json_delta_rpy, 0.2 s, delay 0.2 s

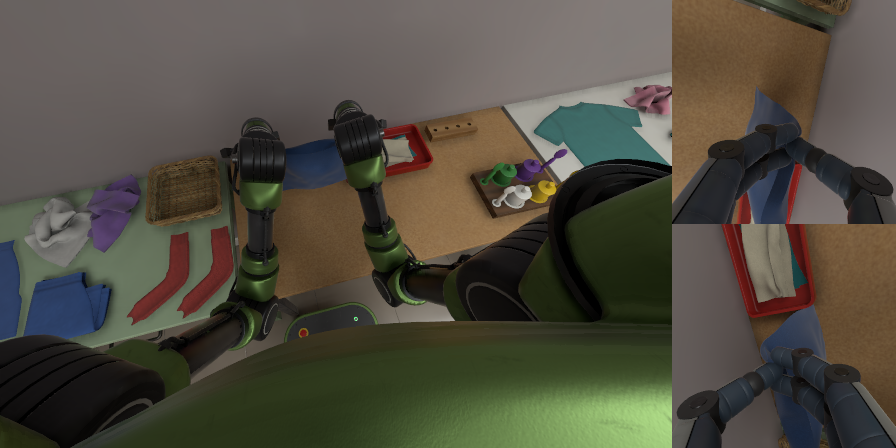R 557 -159 280, 43 -6 -90, -89 14 -44, 0, tips 0 -10 142, 12 -2 145, -12 -6 142. L 556 50 280, 44 3 -90, 90 6 44, 0, tips 0 11 141, 12 3 145, -12 0 142. Base. Camera 92 -16 795, 40 -10 -91, -25 -97 0

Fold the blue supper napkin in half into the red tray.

{}
